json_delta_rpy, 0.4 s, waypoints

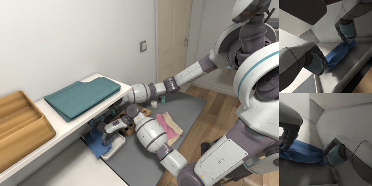R 888 103 63, 28 28 -92, 65 64 40, 0, tips 22 57 150, 31 68 155, 5 65 153. L 748 174 49, 28 28 -92, -65 -64 -40, 0, tips 20 -50 151, 26 -70 154, 7 -70 153. Base. Camera 358 603 755, 27 -78 -57, -96 -27 -9

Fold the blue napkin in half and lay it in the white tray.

{"right": {"position": {"x": -6.5, "y": -15.4, "z": -16.6}, "rotation": {"roll": -1.9, "pitch": 1.8, "yaw": 0.0}, "thumb": {"thumb_x": 4.2, "thumb_y": 27.7, "thumb_z": -14.3}, "index": {"index_x": -2.4, "index_y": -23.5, "index_z": -11.1}, "middle": {"middle_x": 1.0, "middle_y": -8.9, "middle_z": -5.3}}, "left": {"position": {"x": -6.8, "y": -15.3, "z": -10.3}, "rotation": {"roll": -2.0, "pitch": 2.1, "yaw": -1.5}, "thumb": {"thumb_x": 5.4, "thumb_y": -30.8, "thumb_z": -14.9}, "index": {"index_x": 2.8, "index_y": 22.8, "index_z": -10.0}, "middle": {"middle_x": 0.3, "middle_y": 10.2, "middle_z": -4.8}}, "base": {"forward": -0.2, "left": 0.0, "turn_left": 0.0}}
